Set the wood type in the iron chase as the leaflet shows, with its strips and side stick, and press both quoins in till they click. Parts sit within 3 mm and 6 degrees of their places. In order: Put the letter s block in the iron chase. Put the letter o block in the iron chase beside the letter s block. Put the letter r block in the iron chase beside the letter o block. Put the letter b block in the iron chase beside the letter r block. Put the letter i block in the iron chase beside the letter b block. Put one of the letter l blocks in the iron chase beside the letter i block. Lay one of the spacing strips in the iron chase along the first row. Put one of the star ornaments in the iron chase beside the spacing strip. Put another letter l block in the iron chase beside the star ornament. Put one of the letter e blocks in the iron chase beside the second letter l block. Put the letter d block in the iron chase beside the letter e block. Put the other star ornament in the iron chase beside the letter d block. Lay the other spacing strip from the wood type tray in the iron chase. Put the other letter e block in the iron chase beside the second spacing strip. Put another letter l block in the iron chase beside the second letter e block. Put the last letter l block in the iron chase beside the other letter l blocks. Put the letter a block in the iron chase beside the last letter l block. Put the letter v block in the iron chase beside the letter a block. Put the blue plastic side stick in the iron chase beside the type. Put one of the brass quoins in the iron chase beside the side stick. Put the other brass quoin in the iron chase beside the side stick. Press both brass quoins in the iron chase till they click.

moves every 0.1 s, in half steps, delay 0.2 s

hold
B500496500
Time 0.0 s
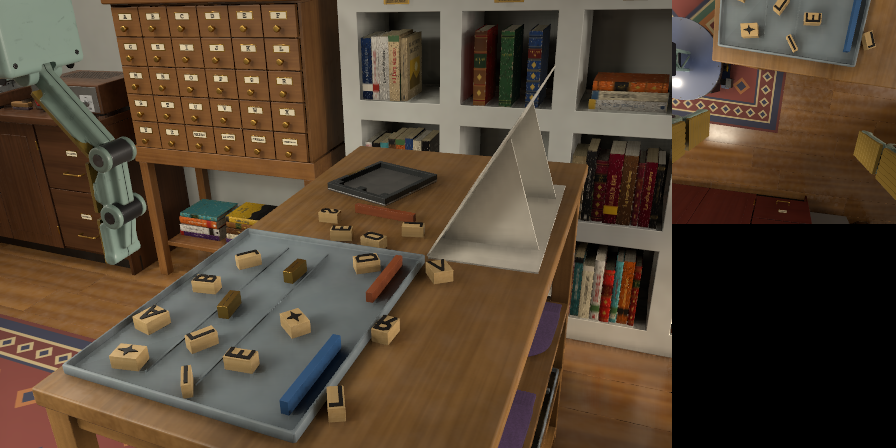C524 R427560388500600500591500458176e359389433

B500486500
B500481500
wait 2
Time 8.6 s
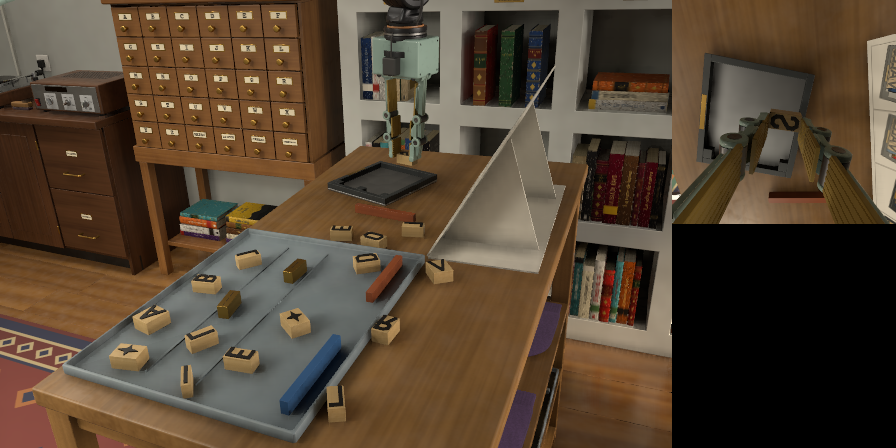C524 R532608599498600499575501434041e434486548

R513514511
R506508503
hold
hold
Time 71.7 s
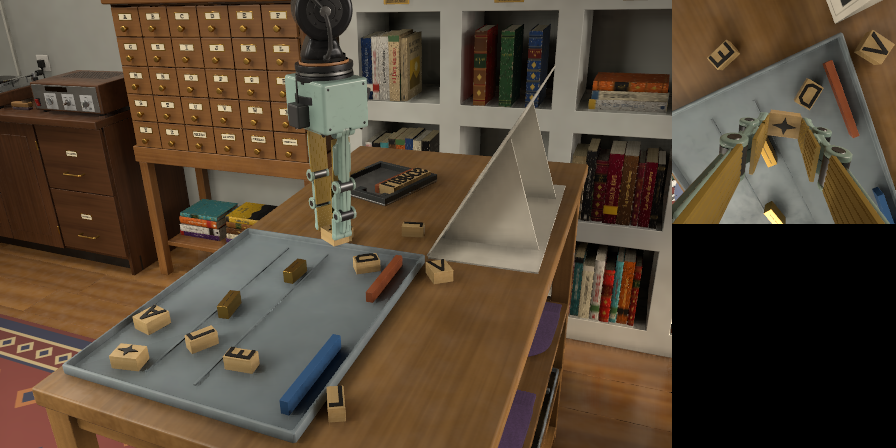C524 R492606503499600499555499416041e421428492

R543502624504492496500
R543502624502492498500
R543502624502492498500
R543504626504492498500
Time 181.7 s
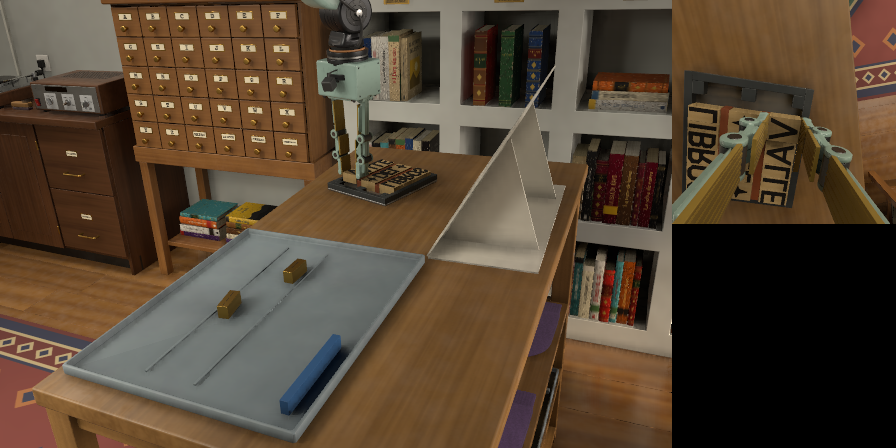C524 R501619605500600500427500569041e421463555

R502502502
hold
hold
R500500500500500500514
R502500500500500500504
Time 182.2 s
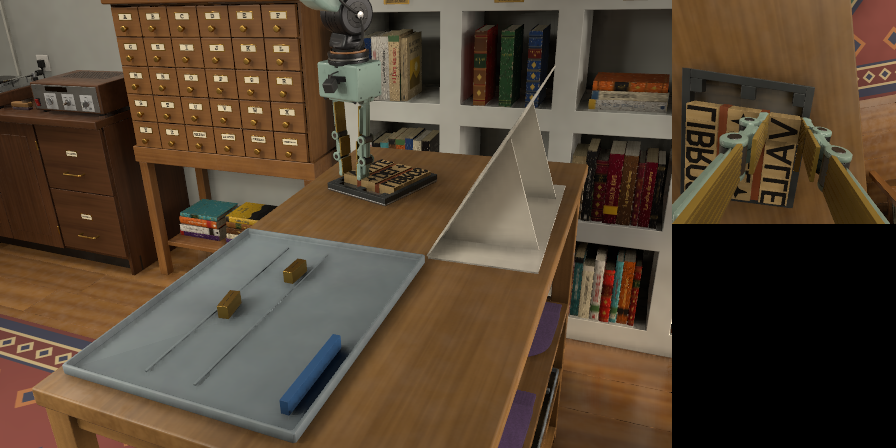C524 R502620605500600500427500569041e421465555

hold
R500500500
hold
R498500500
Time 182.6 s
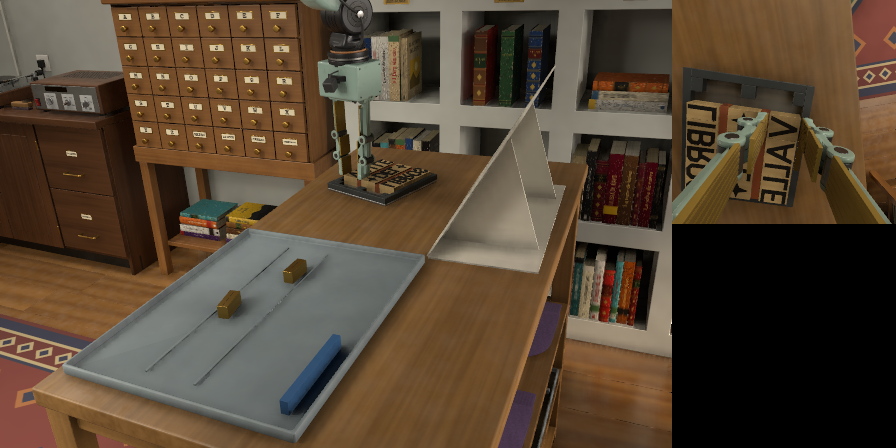C524 R502619605500600500427500569045e421465555

R498492500
R500478500
R499468492500498500500
R496468478500494500500
R495476449500484500540
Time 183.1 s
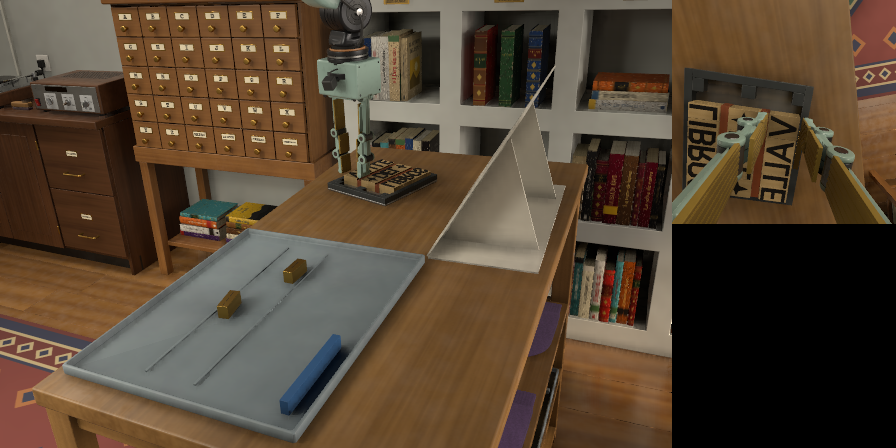C524 R502617605500600500427500569045e421463555

R492482413500474502540
R486488386500468502540
R483490374500464502540
R484492372500462502540
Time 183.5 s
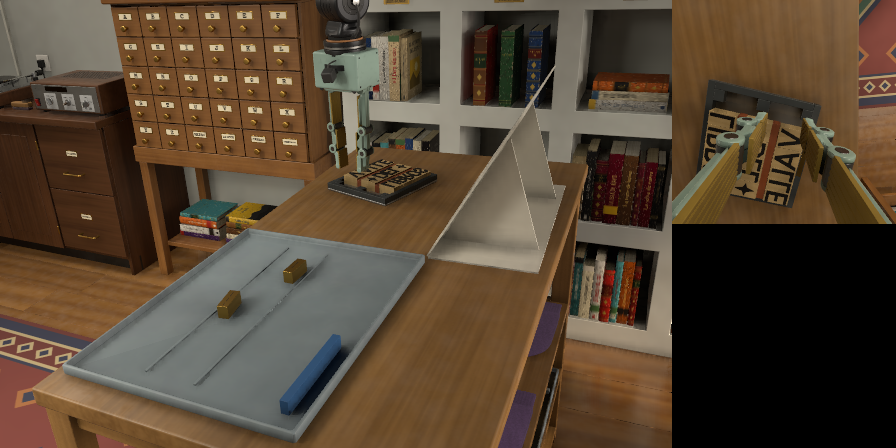C524 R500612595501600500420501560052e420454548

R486494370498460502540
R484496370498460502540
R484496370496462502540
R484498368496462504540
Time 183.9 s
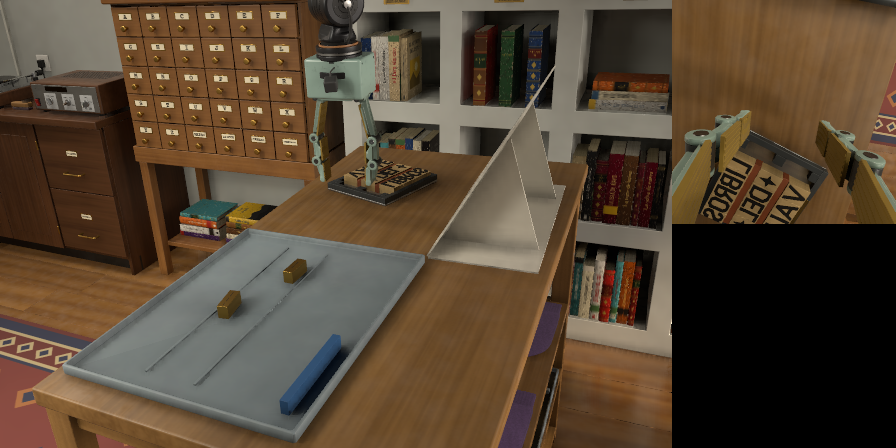C524 R497611568501600501407501536096e420442532

R486500370496462504540
R486502368496462502529
R484502370496462502500
R484502370498462502500
